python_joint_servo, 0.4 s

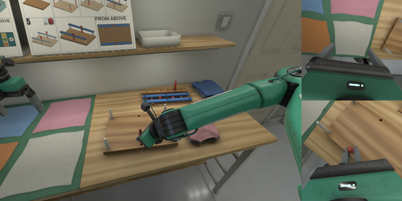R joints 99 35 -108 132 -128 53 -118, 476 -6 76, 41 47 -78, 76 -64 1, 15. L joints 108 68 -90 105 101 -104 39, 528 403 221, 0 0 -100, 1 -100 0, 110. Torso joints 545. Base. Head -7 38. Camera 141 -9 529, 78 -9 -61, -12 -99 0
right.servo_j([1.726, 0.611, -1.878, 2.300, -2.229, 0.921, -2.065])
right.gripper.move(0.015)
left.servo_j([1.881, 1.180, -1.569, 1.834, 1.763, -1.810, 0.684])
left.gripper.move(0.110)
torso.move(0.545)
base.move(0.000, 0.000, 0.000)
head.move(-0.118, 0.658)

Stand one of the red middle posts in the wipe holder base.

right.servo_j([1.703, 0.611, -1.889, 2.292, -2.257, 0.912, -2.070])
right.gripper.move(0.000)
